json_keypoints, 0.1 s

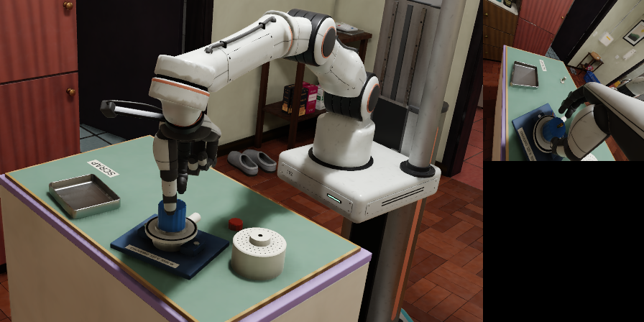R 665 126 127, -1 0 -100, -62 -78 0, 59, tips 22 27 176, 34 106 178, 9 106 177, -14 57 92, -30 55 84. Base. Camera 1233 980 671, -59 -69 -42, -78 62 8
{"arm": {"points": [666.2, 125.5, 246.7, 689.5, 156.5, 126.5, 640.5, 95.0, 126.9], "thumb": [21.5, 26.6, 176.3], "index": [33.7, 106.4, 177.7], "middle": [8.9, 106.5, 177.3], "ring": [-14.0, 57.1, 92.2], "little": [-30.3, 55.3, 83.5]}, "base": [0.0, 0.0, 0.000]}

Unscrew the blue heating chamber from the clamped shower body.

{"arm": {"points": [666.1, 125.8, 224.6, 693.2, 156.4, 104.6, 639.3, 94.6, 104.7], "thumb": [21.5, 24.6, 176.3], "index": [33.7, 108.4, 177.7], "middle": [8.9, 108.4, 177.6], "ring": [-14.1, 57.0, 94.2], "little": [-30.1, 55.6, 85.2]}, "base": [-0.1, 0.0, 0.000]}
